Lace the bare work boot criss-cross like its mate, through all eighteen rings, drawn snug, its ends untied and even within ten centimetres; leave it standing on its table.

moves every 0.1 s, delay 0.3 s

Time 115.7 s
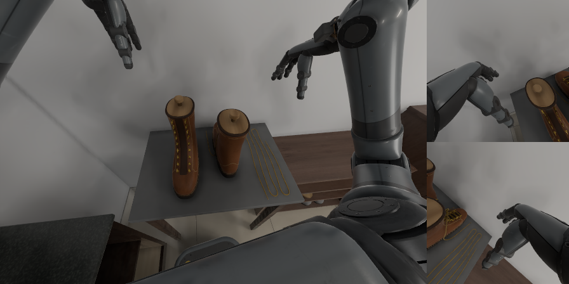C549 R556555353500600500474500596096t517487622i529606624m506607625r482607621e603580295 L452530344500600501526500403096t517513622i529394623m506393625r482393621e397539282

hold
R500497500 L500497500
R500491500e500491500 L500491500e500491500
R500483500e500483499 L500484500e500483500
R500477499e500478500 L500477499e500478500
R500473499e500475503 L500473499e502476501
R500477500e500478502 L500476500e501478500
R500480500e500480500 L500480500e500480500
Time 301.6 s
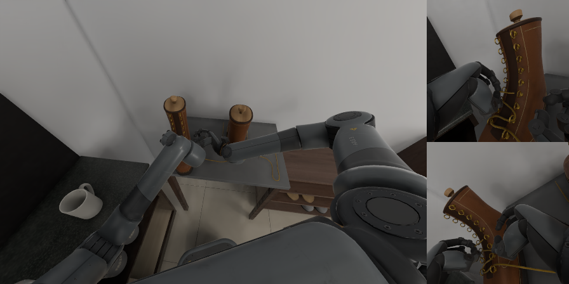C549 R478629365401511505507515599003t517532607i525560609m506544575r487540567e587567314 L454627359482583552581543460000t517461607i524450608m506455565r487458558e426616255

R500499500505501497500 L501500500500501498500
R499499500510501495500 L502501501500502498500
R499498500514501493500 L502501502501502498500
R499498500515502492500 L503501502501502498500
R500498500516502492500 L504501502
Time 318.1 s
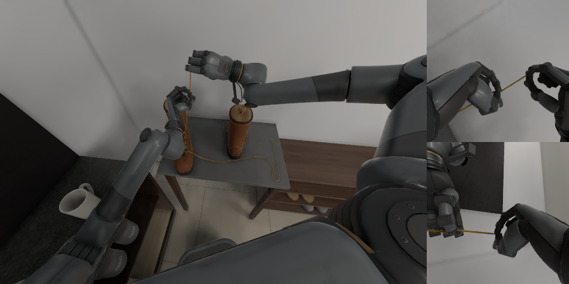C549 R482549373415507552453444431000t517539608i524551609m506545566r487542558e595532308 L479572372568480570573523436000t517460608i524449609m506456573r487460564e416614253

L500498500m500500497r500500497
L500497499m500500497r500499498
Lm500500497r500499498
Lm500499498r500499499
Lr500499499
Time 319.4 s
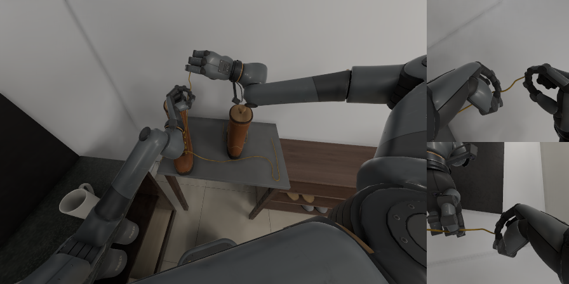C549 R482549372415507552453444431000t517539608i524551609m506545566r487542558e596532307 L479571372568480570573523436000t517460608i524450609m506455565r487458558e416613253

R510504494501499502500t500492500i501509500m500500506r500498507 L500495499
R505502496i501507501m500500505
R504500497i500503500r500500502 L500498500
R509499495t500500501 L500498500501500501500
R514500492i500499500 L500496500
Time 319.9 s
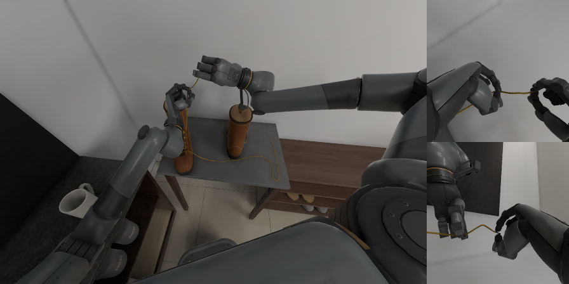C549 R489551368415501552456444429001t517534607i525558609m506544572r487540565e600534303 L478569372568480570573523436000t517460608i524450609m506455565r487458558e415612254

R516501490498500498500 L500487500502502503500
R514503491495499495500 L500475500504505506500
R508505494493499492500 L499462500506507509500
R503508498492499490500 L499452501508509511500
R501509499492499489500 L500446500509510513500e458439525
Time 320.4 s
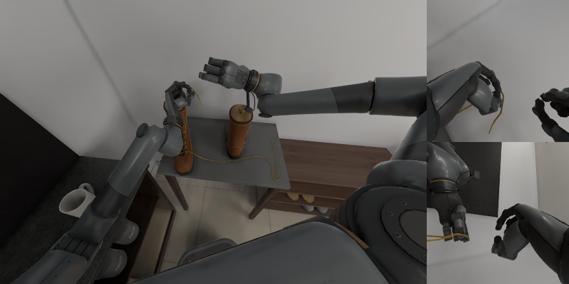C549 R495552365415502552456444430004t517532608i525561609m506544575r487540567e604533299 L478566372569480569572526436000t517460608i524450609m506455565r487458558e413611256

R501509499492500489500 L501446500509510513500e458425523
R501508499493501489500 L505446498509511513500e467423518
R501507499495501490500 L508446496509511514500e478427513
R501504499497501493500 L509446496508510514500e488430510
R500502499498500495500 L510445496509510513500e493435506
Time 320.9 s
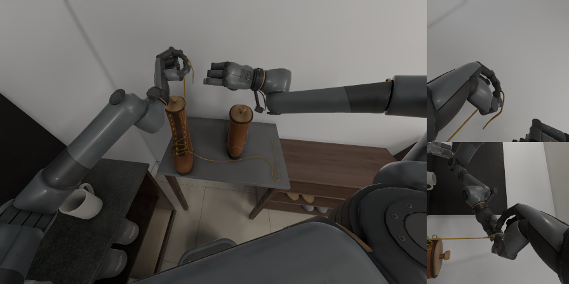C550 R497557362416525549447443438003t517532608i525561609m506544575r487540567e607531294 L480541372583486554553549431000t517460608i524450609m506455565r487458558e394583268

Re500500500 L511446495509510513500e500443505
L512447495509510513500e506454506
L512445495509510514500
L512447495508509513500
L509454496507508511500
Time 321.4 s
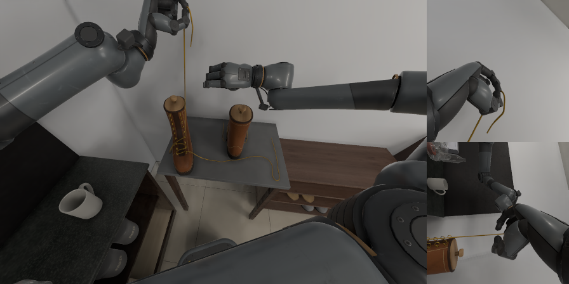C549 R497559362420538547440446442003t517532608i525561609m506544575r487540567e607529293 L485512369594501535524571434000t517460608i524450609m506455565r487458558e388548273

L507465497506507508500
L504478498504504505500
L502489499502502502500
hold
L500499499
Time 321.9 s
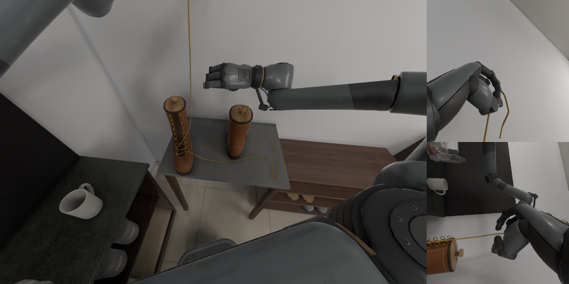C549 R497560362420538547440446442003t517532608i525561609m506544575r487540567e607530294 L491487366596518520497582443000t517460608i524450609m506455565r487458558e395538280

R500500500
hold
hold
hold
hold
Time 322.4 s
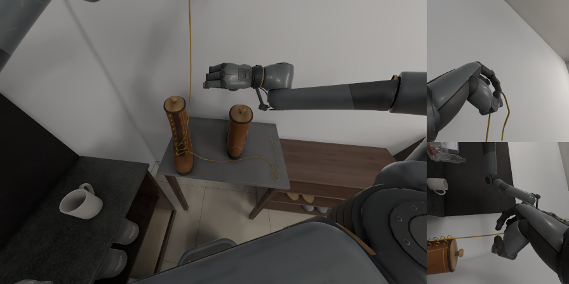C549 R497560362420538547440446442003t517532608i525561609m506544575r487540567e607530294 L491484365596519519494583445000t517460608i524450609m506455565r487458558e397537281

hold
L500500500
hold
hold
hold
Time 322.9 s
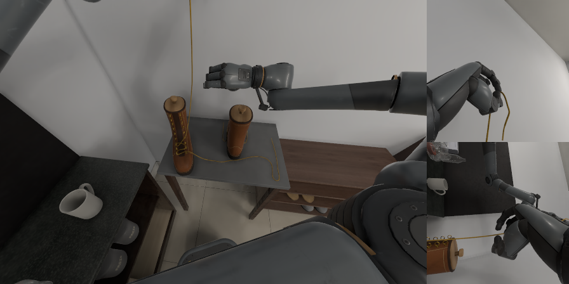C549 R497560362420538547440446442003t517532608i525561609m506544575r487540567e607530294 L491484365596519519495583445000t517460608i524450609m506455565r487458558e397537281

L500497500
L499493500
L499488499
L499484499
L499483499
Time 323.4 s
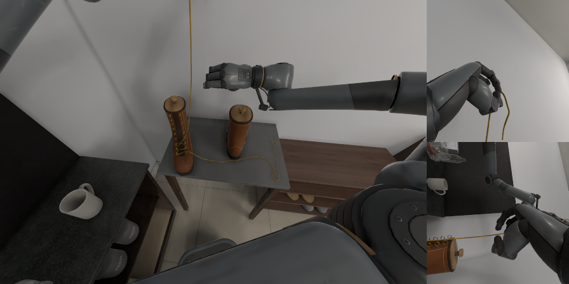C549 R497560362420538547440446442003t517532608i525561609m506544575r487540567e607530294 L492483366596519519495583445000t517460608i524450609m506455565r487458558e397537281

L499485500501500499500
L499489500
L499493500
hold
L500499499
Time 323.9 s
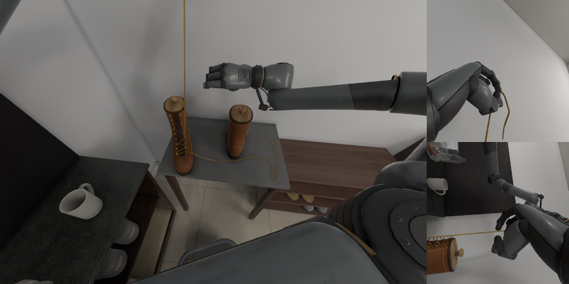C549 R497560362420538547440446442003t517532608i525561609m506544575r487540567e607530294 L491476366596518519495584445000t517460608i524450609m506455565r487458558e399533282

hold
hold
hold
hold
R500501499500501501500t501501499i500499499
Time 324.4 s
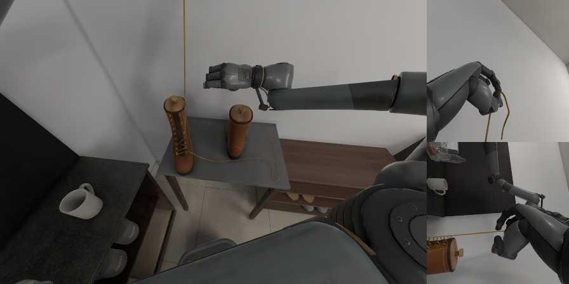C549 R497560362420538547440446442003t517532608i525561609m506544575r487540567e607530294 L491474365597518519495584446000t517460608i524450609m506455565r487458558e399533282

R499503498501502503500t501503498i500497498m500500498r500500498
R497507496501504506500t500501499i500499500m500499500r500501500
R495511494499505509500t500502499i500498499m500500498r500500498
R493516492497507512500t500502500i500498500m500500497r500500497e500505502
R491519490496509513500m500500497r500500497
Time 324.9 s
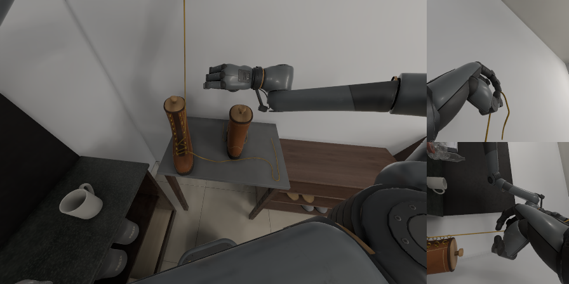C549 R497560362420536549440445442002t518533607i525560608m506544574r487540566e607530293 L491474366597518519495584446000t517460608i524450609m506455565r487458558e399533282

R490521489495511513500t500499501i500501501m500500502r500500502
R489522489494512512500
R489522488492513511500i500502501
R489522489491513511500
R489522489491513510500
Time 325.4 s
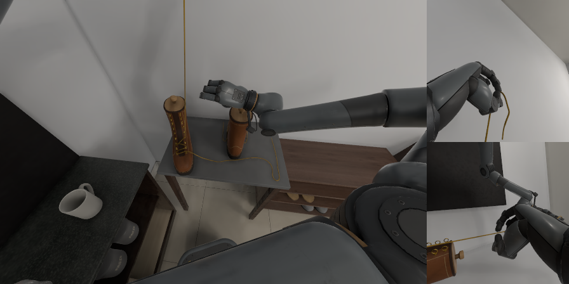C549 R493568358422522559446430455000t518535607i525557608m506544572r487540564e607534295 L491474366597518519495584446000t517460608i524450609m506455565r487458558e399532282

R489521490490513509500
R489521490489513508500
R489521491489513507500e481518520
R488521492488514506500e478518521
R487521494488514505500e476521520
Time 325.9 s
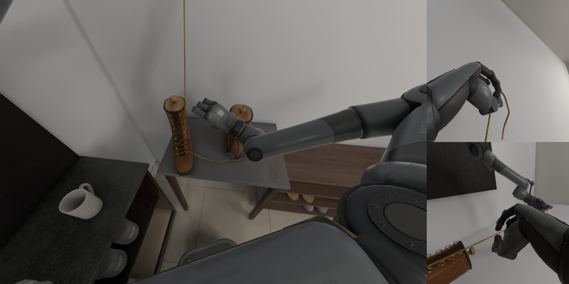C549 R488581353435518574453414480001t517534608i525559609m506544575r487540567e603542303 L491474366597518519495584446000t517460608i524450609m506455565r487458558e399532282

R487521496487513505500e476522518
R487520499487513505500
R486520502487513504500
R485520505487513503500
R485520506486512503500
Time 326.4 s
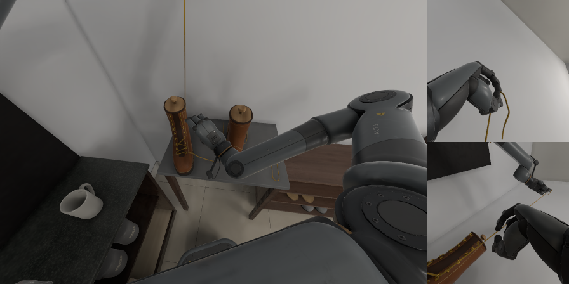C549 R482594350452530583463408512001t517534608i525559609m506544575r487540567e591554314 L491474366597518519495584446000t517460608i524450609m506455565r487458558e399533282

R485519506486512503500
R485519506485512502500
R485520506485512502500
R485520506485511502500e478526498
R486520507485511501500e483534492
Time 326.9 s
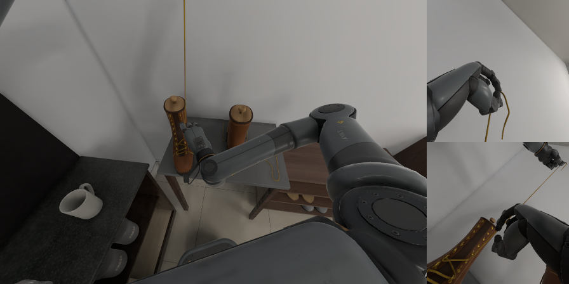C549 R475605352470548582476413542001t517534608i525559609m506544575r487540567e576567320 L491474366597518519495584446000t517460608i524450609m506455565r487458558e399533282

R486520508485511501500e483536489
R487519507486510501500e482531489
R489515506488508501500e485526489
R492511504491506501500e489522488
R496506502495503501500e494516490
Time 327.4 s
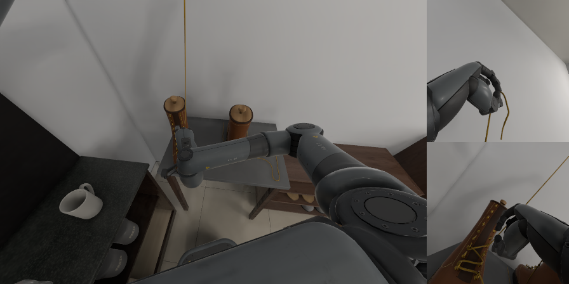C549 R467618356485570570491428569001t517534608i525559609m506544575r487540567e565583318 L491474366597518519495584446000t517460608i524450609m506455565r487458558e399533282

R499502501498501500500e498510494
Re500505497
R500500500
hold
hold
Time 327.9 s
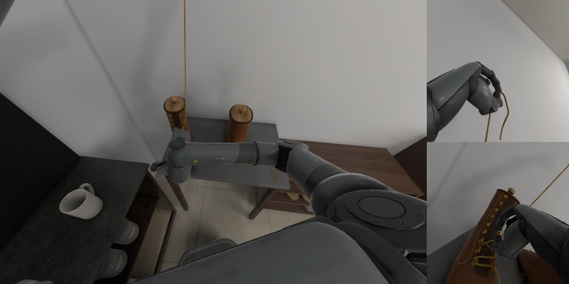C549 R464623357490579560499439579001t517534608i525559609m506544575r487540567e559593313 L491474366597518519495584446000t517460608i524450609m506455565r487458558e399533282

hold
hold
hold
hold
hold
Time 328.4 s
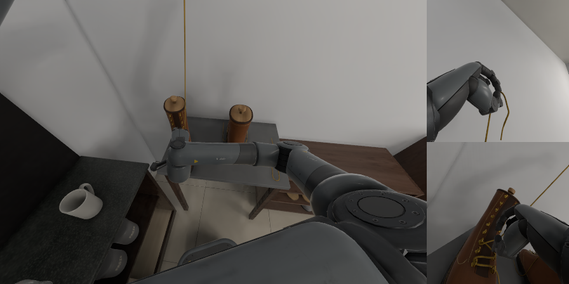C549 R464624357490579560498439579001t517534608i525559609m506544575r487540567e559593312 L491474366597518519495584446000t517460608i524450609m506455565r487458558e399533282

hold
hold
hold
hold
hold
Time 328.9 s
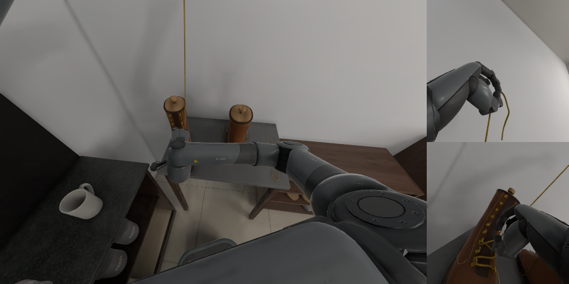C549 R464623357490579560498439579001t517534608i525559609m506544575r487540567e559593312 L491474366597518519495584446000t517460608i524450609m506455565r487458558e399533282

hold
hold
hold
hold
hold
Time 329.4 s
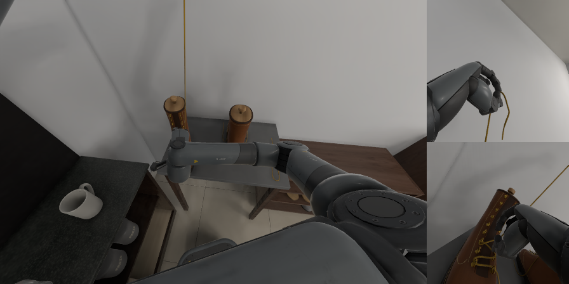C549 R464623357490579560498439579001t517534608i525559609m506544575r487540567e559593312 L491474366597518519495584446000t517460608i524450609m506455565r487458558e399533282

hold
R501503501500501500500
R501507503e500509493
R501511505500501500500e501515488
R502512507e501516487
R502511507501501500500e500513489
R501508506e499510492
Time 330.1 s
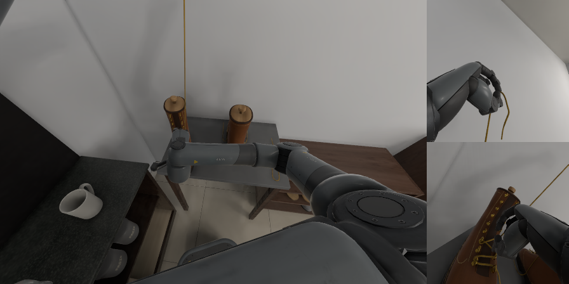C549 R464625358491579560499439580001t517534608i525559609m506544575r487540567e559595311 L491474366597518519495584446000t517460608i524450609m506455565r487458558e399533282

R500505503e499508493
Re500507493
R500500500500500500500
hold
hold
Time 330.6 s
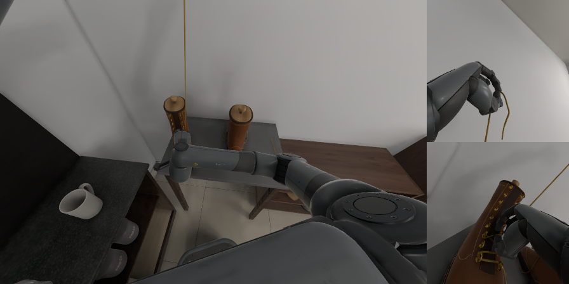C549 R464630361492579561500439579001t517534608i525559609m506544575r487540567e559601306 L491474366597518519495584446000t517460608i524450609m506455565r487458558e399533282

hold
hold
R500500500
R500501501e500505495
R500502502e499508492
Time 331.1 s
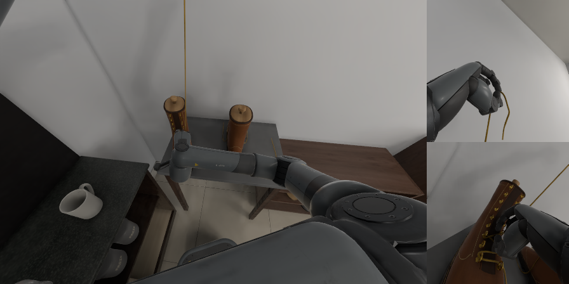C549 R464630361492579561500439579001t517534608i525559609m506544575r487540567e559603305 L491474366597518519495584446000t517460608i524450609m506455565r487458558e399533282

R500502502e499508492
R500502501e499505495
R500502501
R500502502
R500500500
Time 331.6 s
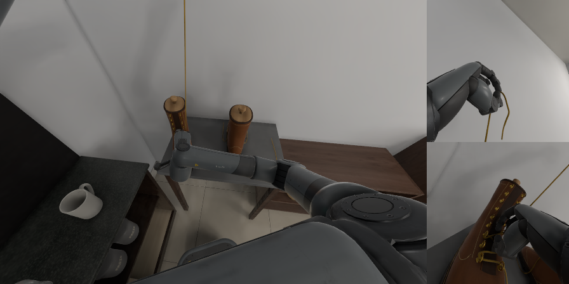C549 R464631362492579561500439579001t517534608i525559609m506544575r487540567e559605302 L491474366597518519495584446000t517460608i524450609m506455565r487458558e399533282

hold
hold
hold
Rt500499501
hold
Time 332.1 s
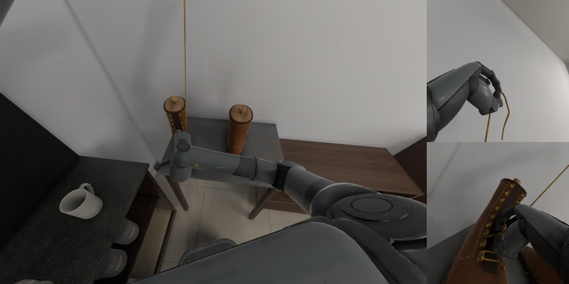C549 R464631362491579561500439579001t517534607i525559609m506544575r487540567e559606302 L491474366597518519495584446000t517460608i524450609m506455565r487458558e399533282

hold
hold
hold
R500501501
Rm500500501
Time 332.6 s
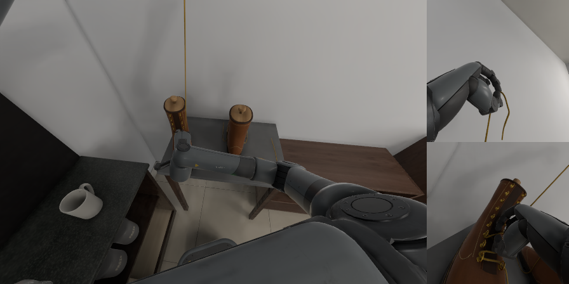C549 R464631362491579561500439579001t517534608i525559609m506544575r487540567e559606302 L491474366597518519495584446000t517460608i524450609m506455565r487458558e399533282

Rt500504500i500496500
Rt500505500i500495500
hold
Rt500504500i500495500
R500501501t500503500i500495500
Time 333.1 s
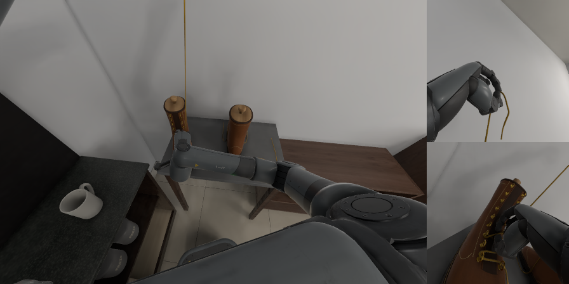C549 R464631362491579561500439579000t517535607i525557609m506544575r487540567e559606302 L491474366597518519495584446000t517460608i524450609m506455565r487458558e399533282

Rt500503500
Rt500504500i500495499
Ri500499499
Rt500502499i500496498m500500499
Rt501504497i500494496m500499497r500500497
R500502502
Rm500500497r500500497
R500501501m500500497r500500497
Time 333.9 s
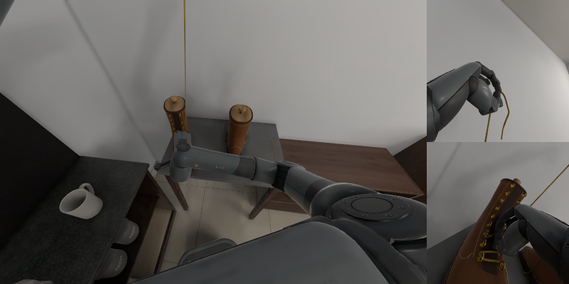C549 R464631362491579561500439579000t517539608i524552610m506544575r487540567e559606302 L491474366597518519495584446000t517460608i524450609m506455565r487458558e399533282

Rm500500497r500500497
Rm500500497r500500497
Rm500500497r500500497
Rm500500497r500501498
Rm500500497r500501498
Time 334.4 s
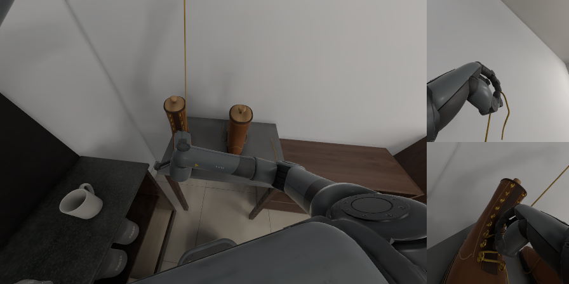C549 R464631362491579561500439579000t517539607i524551609m506543570r487540561e559606302 L491474366597518519495584446000t517460608i524450609m506455565r487458558e399533282

R500500500r500501499
R500498498m500501498r500501499
R501496497
R501495496
R500496497
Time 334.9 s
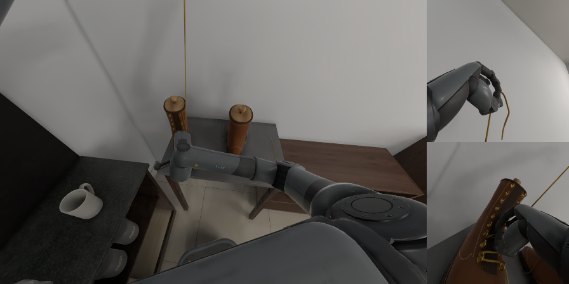C549 R464631362492579561500439579000t517539608i524551609m506543566r487541558e559605302 L491474366597518519495584446000t517460608i524450609m506455565r487458558e399533282

R500497498
hold
hold
hold
hold
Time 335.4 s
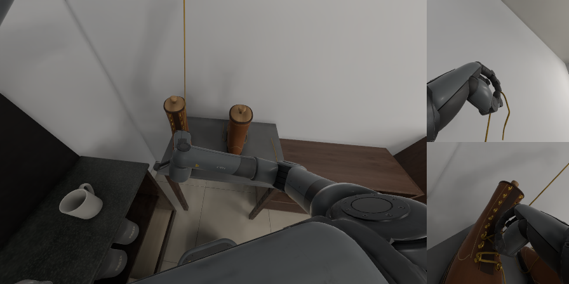C549 R464629360491579561500439579000t517539608i524551609m506544565r487542558e559605302 L491474366597518519495584446000t517460608i524450609m506455565r487458558e399533282

R499499497 L500504499
R499498495 L500508500
R498497492 L499514500
R497496491 L500517499
R496496491 L500516499
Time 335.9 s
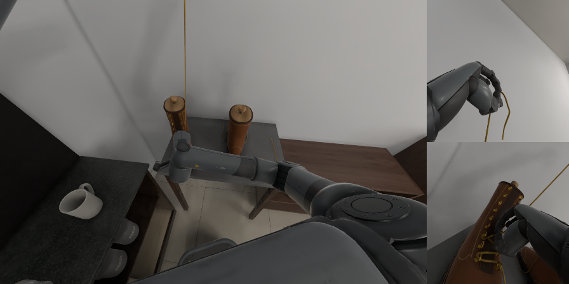C549 R464629360491579561500439579000t517539608i524551609m506544565r487542558e559606302 L491475365597518519495584446000t517460608i524450609m506455565r487458558e399533282

R495495492 L500512499
R494493496 L500507500
R493492500e492503497
R494493505e493505495
R496494508e495504496
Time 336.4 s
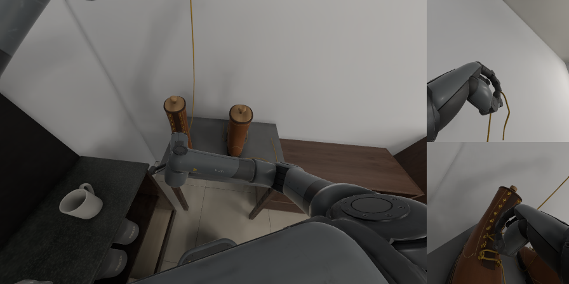C549 R462627355491579561500439579000t517539608i524551609m506544565r487542558e558606301 L491483365597518519495584446000t517460608i524450609m506455565r487458558e397538282

R499497510
R502499511
R503499510
R502499507
R501500504
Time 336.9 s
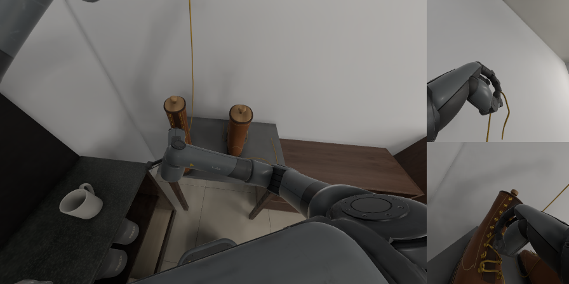C549 R460624359492579561500439579000t517539608i524551609m506544565r487542558e554608300 L491483365597518519495584446000t517460608i524450609m506455565r487458558e397539282

hold
hold
hold
hold
hold
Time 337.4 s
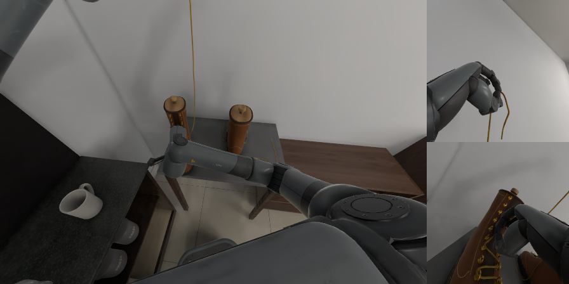C549 R461624362491579561500439579000t517539608i524551609m506544565r487542558e555607301 L491483365597518519495584446000t517460608i524450609m506455565r487458558e397539282

hold
hold
hold
hold
hold
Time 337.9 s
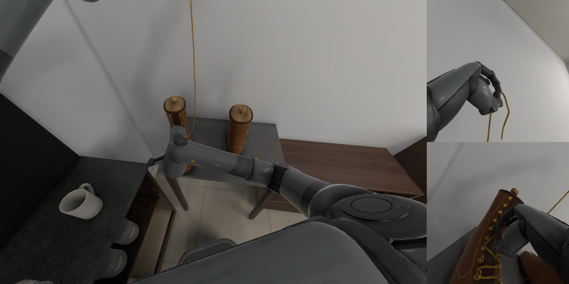C549 R461624362491579561500439579000t517539608i524551609m506544565r487542558e555607301 L491483365597518519495584446000t517460608i524450609m506455565r487458558e397539282

hold
hold
hold
hold
hold
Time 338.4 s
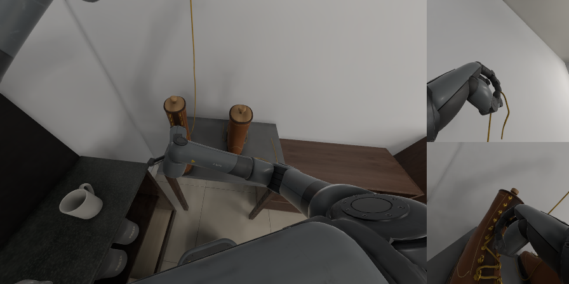C549 R461624362491579561500439579000t517539608i524551609m506544565r487542558e555607301 L491483365597518519495584446000t517460608i524450609m506455565r487458558e397539282

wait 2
R502501500 L500497500
R504503500 L500494500
R506505501 L501491500
R508506501 L501488500
R508506501 L500485500499500500500
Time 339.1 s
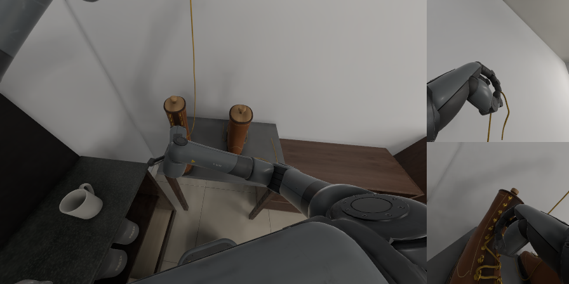C549 R461624362491579561500439579000t517539608i524551609m506544565r487542558e555607300 L491483365597518519495584446000t517460608i524450609m506455565r487458558e397539282

R506505501 L500485500
R504503500 L500488500
L500492500
hold
L500499500
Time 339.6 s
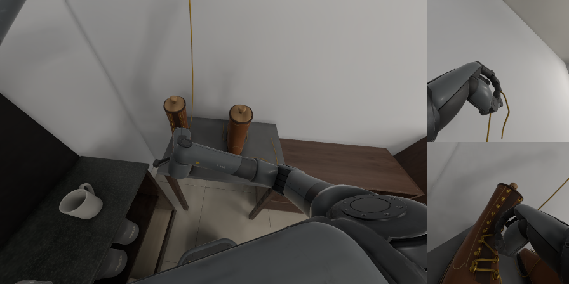C549 R464627362491579561500439579000t517539608i524551609m506544565r487542558e559607299 L491476366597518519495583445000t517460608i524450609m506455565r487458558e399534282

hold
hold
R500500500
hold
hold
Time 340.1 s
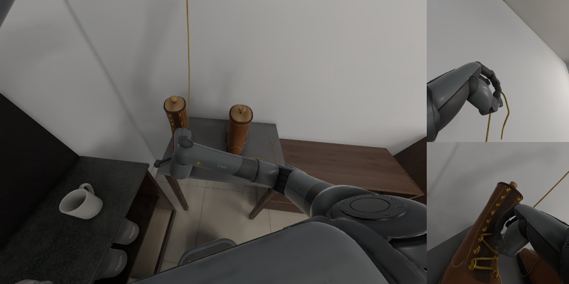C549 R465627362491579561500439579000t517539608i524551609m506544565r487542558e559608299 L491474366597518519495583445000t517460608i524450609m506455565r487458558e399533282

hold
Ri500495497
Rt500501499i500499498m500500503r500499502
Rt500496500i501505500m500499507r500498506
Rt500494500i501509500m500499508r500498507
